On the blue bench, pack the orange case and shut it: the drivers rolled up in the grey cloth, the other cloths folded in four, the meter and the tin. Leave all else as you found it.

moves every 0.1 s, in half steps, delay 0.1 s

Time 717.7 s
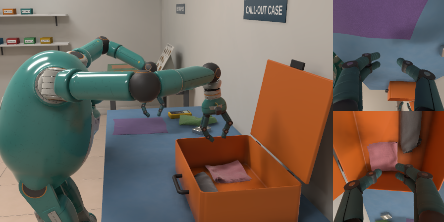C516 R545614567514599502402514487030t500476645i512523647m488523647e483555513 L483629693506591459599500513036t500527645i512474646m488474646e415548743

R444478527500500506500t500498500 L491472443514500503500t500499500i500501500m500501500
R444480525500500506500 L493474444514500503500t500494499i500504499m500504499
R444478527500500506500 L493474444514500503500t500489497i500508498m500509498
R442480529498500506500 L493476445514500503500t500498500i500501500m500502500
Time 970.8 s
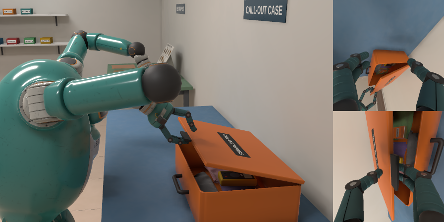C516 R515600531578562511439579492026t500479645i512522647m488521647e496543457 L494594627544585471586469541085t500552645i512450646m488449647e402536678

Ri500498500
R500500500m500498500
R498500506e499482512
R487508521502496500500i500498499m500497499e495428546
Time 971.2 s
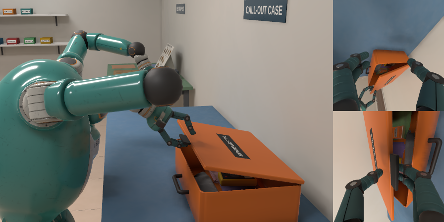C516 R514601530578562511439579492025t500479646i512521647m488521647e496544457 L494594627544585471586469541085t500552645i512450646m488449647e402536678

R485516521502494500500e481374579
R494514496500502500500i500498499e458348592
R497514486e439354615
R495512488500504500500e425370642
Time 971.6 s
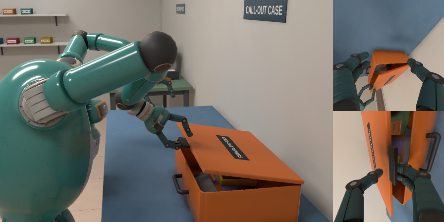C516 R512604533578561513439579491024t500479646i512520646m488520647e492521472 L494594627544585471586469541085t500552645i512450646m488449647e402536678

R497518486498504500500e450434605
R499522490e498500536
R498530494m500499500e531540492
R498528496e535548484
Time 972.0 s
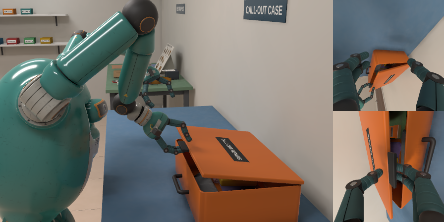C516 R511608530578561510439579492024t500479646i512520646m488519647e483506492 L493594627544585471586469541085t500552645i512450646m488449647e402536678

R498524500e529540488
R498520502i500499500e523536491
R498518500e518534493
R500518498e516530493
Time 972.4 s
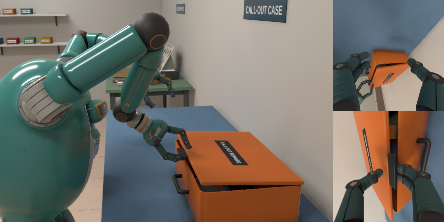C516 R511614530578561510439579492024t500479646i512520646m488520647e489515489 L494594627544585471586469541085t500552645i512450646m488449647e402536678

R500512500m500500499e512522493
hold
hold
hold
